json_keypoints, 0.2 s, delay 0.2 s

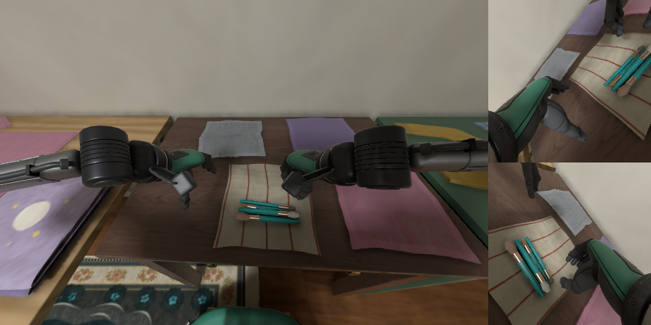R 446 -118 856, 1 -1 -100, 93 38 0, 35, tips 15 22 124, 21 72 125, 4 72 125, -12 73 122, -28 75 109. L 443 116 859, 2 -1 -100, -93 38 -2, 96, tips 15 12 123, 21 -104 125, 4 -106 125, -12 -107 122, -28 -104 102. Base. Head 3 32. Camera 209 -19 1194, 68 6 -73, 5 -100 -3
{"right": {"points": [445.2, -117.1, 975.8, 420.6, -128.6, 855.7, 471.9, -107.6, 856.0], "thumb": [14.7, 21.8, 124.2], "index": [21.0, 72.4, 125.2], "middle": [4.1, 72.1, 125.4], "ring": [-12.4, 72.7, 121.7], "little": [-27.5, 74.9, 109.0]}, "left": {"points": [441.1, 116.1, 978.7, 389.3, 137.3, 857.8, 496.8, 93.7, 859.7], "thumb": [15.5, 12.2, 123.0], "index": [20.8, -104.1, 124.8], "middle": [3.8, -105.9, 125.4], "ring": [-12.4, -106.8, 121.6], "little": [-28.0, -104.1, 102.4]}, "base": [0.0, 0.0, 0.000], "head": [0.052, 0.558]}

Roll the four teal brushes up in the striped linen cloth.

{"right": {"points": [435.2, -116.6, 978.5, 411.5, -128.0, 858.1, 463.0, -107.0, 858.9], "thumb": [14.6, 21.5, 124.3], "index": [20.9, 72.6, 125.4], "ring": [-12.4, 73.0, 121.7], "little": [-27.4, 75.2, 108.9]}, "left": {"points": [431.5, 116.7, 981.4, 381.0, 137.8, 859.8, 488.4, 94.3, 863.0], "thumb": [15.4, 12.5, 123.5], "index": [20.9, -106.0, 124.6], "middle": [3.8, -106.1, 125.3], "ring": [-12.3, -106.9, 122.0], "little": [-28.5, -104.4, 102.0]}, "base": [-81.3, -42.1, 0.005]}
